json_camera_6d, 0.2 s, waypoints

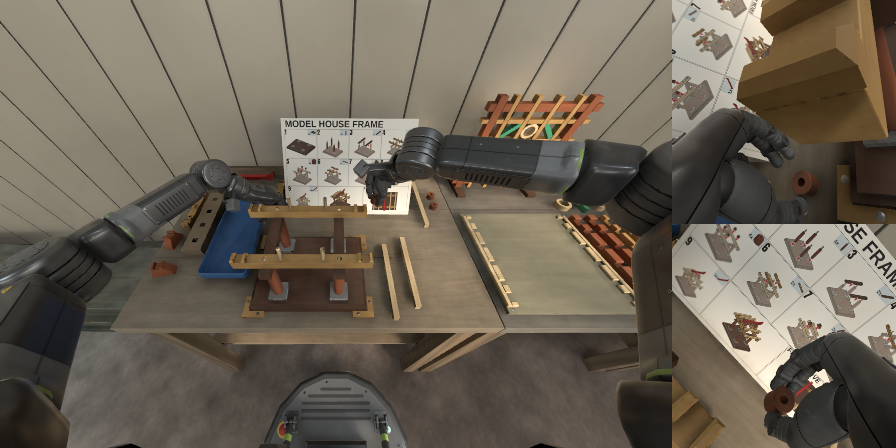R 108 -70 612, 0 65 76, -25 -73 63, 19, tips 15 30 124, 24 64 126, 6 64 125, -10 41 57, -21 40 52. L -199 -18 703, 0 66 75, -86 38 -33, 38, tips 15 -20 125, 24 -73 126, 7 -73 126, -10 -41 66, -21 -39 60. Base. Head 0 45. Camera 1348, 0 -66 -75
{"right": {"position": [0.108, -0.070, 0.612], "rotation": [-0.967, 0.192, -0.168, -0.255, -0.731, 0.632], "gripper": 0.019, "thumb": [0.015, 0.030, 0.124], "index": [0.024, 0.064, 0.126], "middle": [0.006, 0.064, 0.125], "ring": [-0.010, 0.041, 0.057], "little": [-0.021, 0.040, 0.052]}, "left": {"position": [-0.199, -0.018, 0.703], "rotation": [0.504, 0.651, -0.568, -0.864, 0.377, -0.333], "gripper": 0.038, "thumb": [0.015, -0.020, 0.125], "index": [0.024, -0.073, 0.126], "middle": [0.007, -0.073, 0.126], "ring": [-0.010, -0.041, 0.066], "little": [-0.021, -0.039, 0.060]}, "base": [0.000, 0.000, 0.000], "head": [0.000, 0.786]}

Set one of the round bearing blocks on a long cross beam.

{"right": {"position": [0.076, -0.091, 0.567], "rotation": [-0.967, 0.192, -0.169, -0.256, -0.730, 0.634], "gripper": 0.004, "thumb": [0.016, 0.038, 0.122], "index": [0.023, 0.060, 0.124], "middle": [0.006, 0.060, 0.123], "ring": [-0.011, 0.042, 0.056], "little": [-0.021, 0.040, 0.052]}, "left": {"position": [-0.199, -0.019, 0.703], "rotation": [0.504, 0.651, -0.568, -0.864, 0.379, -0.332], "gripper": 0.038, "thumb": [0.015, -0.020, 0.125], "index": [0.024, -0.073, 0.126], "middle": [0.007, -0.073, 0.126], "ring": [-0.010, -0.041, 0.066], "little": [-0.021, -0.039, 0.059]}, "base": [0.000, 0.000, 0.000], "head": [-0.001, 0.783]}
